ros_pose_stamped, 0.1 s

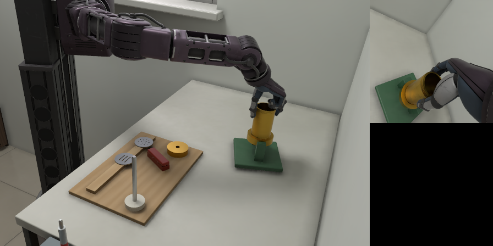R 584 -376 146, 0 0 -100, 92 38 0, 57, tips 13 5 105, 20 75 106, 5 73 105, -8 34 55, -18 33 50. Base. Camera 335 -1200 569, 4 87 -49, 100 -1 6
pose: {position: {x: 0.5840, y: -0.3758, z: 0.1464}, orientation: {x: -0.556, y: -0.831, z: 0.000, w: 0.001}}
gripper: {position: 0.0566}
thumb: {thumb_x: 0.0130, thumb_y: 0.0047, thumb_z: 0.1047}
index: {index_x: 0.0199, index_y: 0.0748, index_z: 0.1057}
middle: {middle_x: 0.0053, middle_y: 0.0729, middle_z: 0.1053}
ring: {ring_x: -0.0085, ring_y: 0.0337, ring_z: 0.0554}
little: {little_x: -0.0180, little_y: 0.0326, little_z: 0.0500}
base: {forward: 0.0000, left: 0.0000, turn_left: 0.000}

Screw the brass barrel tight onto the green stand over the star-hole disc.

pose: {position: {x: 0.5839, y: -0.3764, z: 0.1465}, orientation: {x: -0.564, y: -0.826, z: 0.000, w: 0.001}}
gripper: {position: 0.0501}
thumb: {thumb_x: 0.0130, thumb_y: 0.0087, thumb_z: 0.1047}
index: {index_x: 0.0199, index_y: 0.0719, index_z: 0.1057}
middle: {middle_x: 0.0053, middle_y: 0.0680, middle_z: 0.1053}
ring: {ring_x: -0.0085, ring_y: 0.0338, ring_z: 0.0555}
little: {little_x: -0.0181, little_y: 0.0328, little_z: 0.0495}
base: {forward: 0.0001, left: 0.0000, turn_left: 0.000}
